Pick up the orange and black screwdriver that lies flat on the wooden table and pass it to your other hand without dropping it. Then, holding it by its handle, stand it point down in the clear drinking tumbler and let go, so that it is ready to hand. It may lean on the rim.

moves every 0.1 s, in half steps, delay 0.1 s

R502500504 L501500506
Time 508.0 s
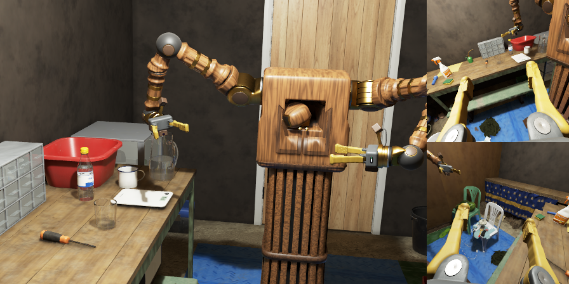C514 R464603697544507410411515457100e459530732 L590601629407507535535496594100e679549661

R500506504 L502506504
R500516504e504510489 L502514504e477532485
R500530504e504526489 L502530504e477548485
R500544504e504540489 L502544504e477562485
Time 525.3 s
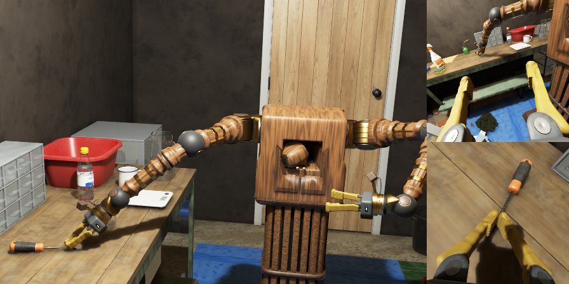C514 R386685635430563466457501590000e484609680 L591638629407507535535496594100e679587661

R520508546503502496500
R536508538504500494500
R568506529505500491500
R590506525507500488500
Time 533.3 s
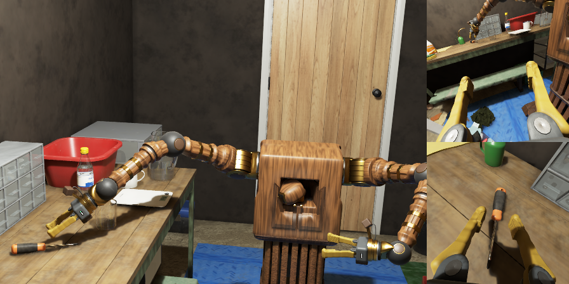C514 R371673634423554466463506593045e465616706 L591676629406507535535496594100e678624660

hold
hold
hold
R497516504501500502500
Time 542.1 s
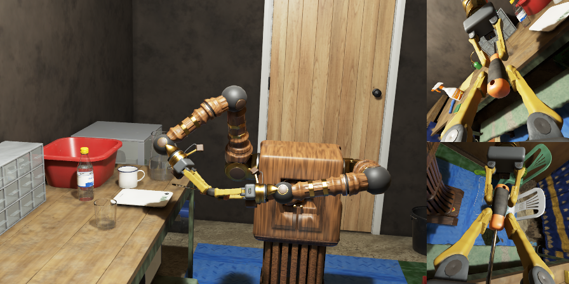C514 R496645664570561461473472408024e519574713 L505647661402511518522551584033e633626654

hold
R501502502500500500536
hold
hold
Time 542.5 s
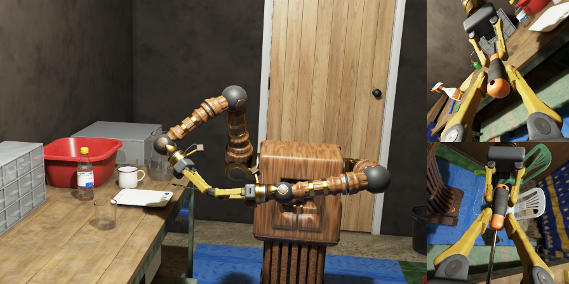C514 R497645664570560461473472408026e519574713 L505647660402512518522551583033e633626654

hold
hold
hold
R496498506
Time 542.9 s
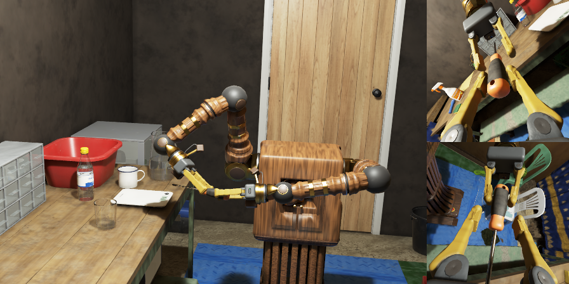C514 R497645663570560461473472408060e519574713 L505647660402512518522551583033e633626654

R482486513
R463470525
R438460537499508498500
R422456545501516497500e452504511 L502502508
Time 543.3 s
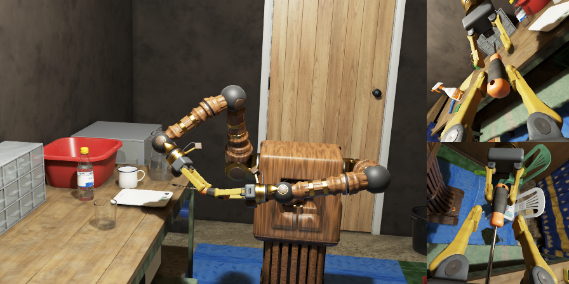C514 R494643665570560461473472408060e517573715 L505647660402512518522551583033e633626654

R414466547501528493500e451506509 L509496509504496494500
R414476547501536493500e452508506 L520488508507490488500
R413490545502542490500e450510507 L533476508509484478500
R411498546502542490540e449512505 L542470508513480471500
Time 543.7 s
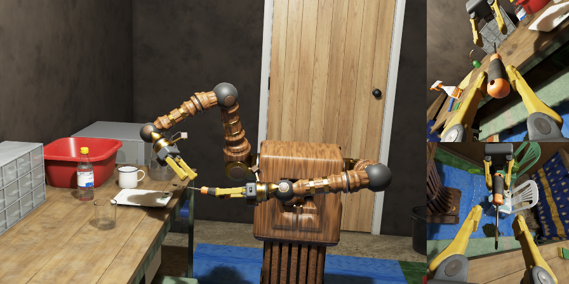C514 R480637672565558452459474413060e510572720 L506646661402515517522549585033e634624654

R411506546502544490500e448514503 L546466508514478466500
R411510546502544490500e450516502 L549464505516474465500
R412516543502544490500e449518501 L550460502516472465500
R410520544502544490500e449522501 L554458500516472465500
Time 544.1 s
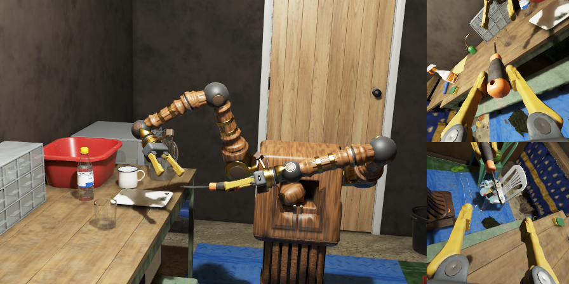C514 R464637680554555437436478426099e502573725 L514640661405532507519537591033e638599665

R409524543502544490500e450522498 L555458499515472463500
R412526543502544490500e452526493 L556458501514474462500e428418685
R414530543502544490500e454532474 L556458501514474462500e438456645
R413532541502544490500e455536467 L556460501517474463500e460480591
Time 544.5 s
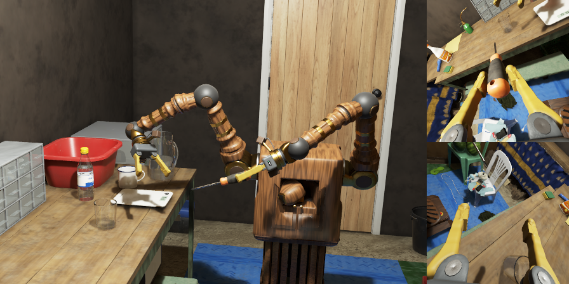C514 R450640686541553426420483443100e493576728 L522633660413548497511526596033e630572702

R412534539502544490500e455534473 L556460501517474463500e491492536
R414536538503544492500e455532486 L555460502517474463500e513498494
R414540538503544492500e459530494 L556460501517474463500e517502471
R416542537502544490500e459532494 L556454501514474462500e511504472
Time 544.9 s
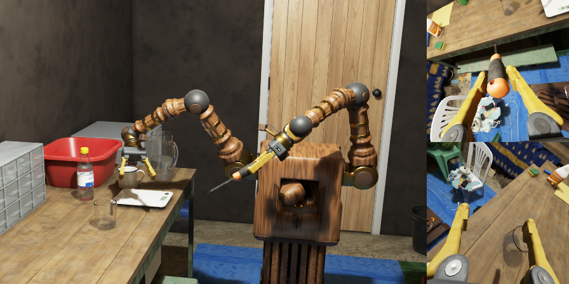C514 R432646694521552417405490469100e484581727 L532625660429569491499512599033e628568717

R417546534502544490500 L557450503513474462500e498506474
R419550531502544490500 L557450503513474462500e488508475
R429552524503540492500 L553454503512476465500e480510477
R442550518501534493500 L546458506510480471500e473510478
